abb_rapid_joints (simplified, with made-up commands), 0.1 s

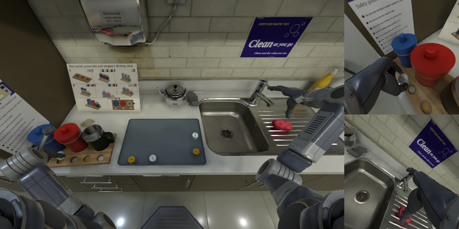R joints 41 47 3 84 30 -92 -34, 540 -484 223, 21 0 -98, 98 1 21, 96, tips -12 -11 117, 26 138 102, 4 140 113, -16 134 108, -36 121 88. L joints 55 8 -4 112 0 -79 32, 360 510 91, 33 -9 -94, -24 -97 0, 15, tips 15 -27 124, 16 -69 125, 6 -45 63, -10 -42 56, -22 -41 51. Torso joints 692. Base. Head 0 49. Camera 111 0 651, 66 0 -75, 0 -100 0
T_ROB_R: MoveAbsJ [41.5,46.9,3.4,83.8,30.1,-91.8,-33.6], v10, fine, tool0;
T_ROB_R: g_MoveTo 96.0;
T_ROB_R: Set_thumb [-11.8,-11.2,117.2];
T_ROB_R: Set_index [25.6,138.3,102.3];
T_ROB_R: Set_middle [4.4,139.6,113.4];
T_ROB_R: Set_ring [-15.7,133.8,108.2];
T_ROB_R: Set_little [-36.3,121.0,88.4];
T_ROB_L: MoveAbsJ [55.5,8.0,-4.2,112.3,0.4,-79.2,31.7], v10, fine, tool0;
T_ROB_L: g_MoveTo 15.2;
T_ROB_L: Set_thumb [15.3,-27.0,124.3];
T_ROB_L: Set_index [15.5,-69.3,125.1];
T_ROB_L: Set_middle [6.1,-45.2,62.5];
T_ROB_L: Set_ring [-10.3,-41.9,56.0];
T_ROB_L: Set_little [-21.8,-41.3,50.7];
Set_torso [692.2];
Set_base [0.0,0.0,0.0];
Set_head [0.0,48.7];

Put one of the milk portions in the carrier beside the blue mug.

T_ROB_R: Set_index [25.4,139.1,101.8];
T_ROB_R: Set_middle [3.6,139.5,113.6];
T_ROB_R: Set_ring [-15.3,133.1,108.0];
T_ROB_R: Set_little [-36.2,121.0,88.5];
T_ROB_L: MoveAbsJ [60.7,14.5,-5.2,104.5,1.2,-77.1,31.7], v400, fine, tool0;
T_ROB_L: g_MoveTo 0.1;
T_ROB_L: Set_thumb [16.4,-40.8,121.1];
T_ROB_L: Set_index [17.1,-55.7,121.5];
T_ROB_L: Set_middle [6.1,-44.5,63.2];
T_ROB_L: Set_ring [-10.5,-42.1,55.8];
T_ROB_L: Set_little [-21.3,-41.3,50.6];
Set_base [0.0,-0.1,0.0];
